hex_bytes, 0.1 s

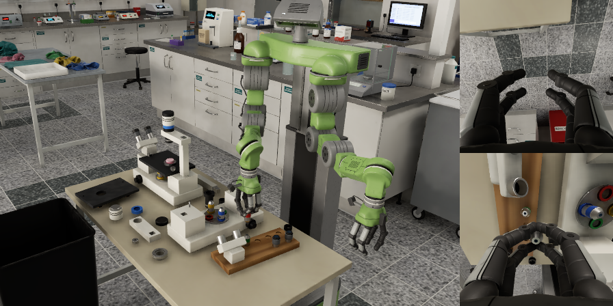R 78 833 1411, 0 100 -1, -63 1 78, 0, tips 19 -4 146, 18 5 146, -18 4 146, -18 -5 145. L 438 799 1154, 0 100 0, 85 0 53, 35, tips 18 25 147, 18 -25 147, -18 -25 147, -18 25 147. Base. Camera 976, 1 39 92, 100 -2 0

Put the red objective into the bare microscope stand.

8969267AB7FC807621FFF800800800800800800800800800800800800800800800800800800B93800800800800800800800800800800800800800800800
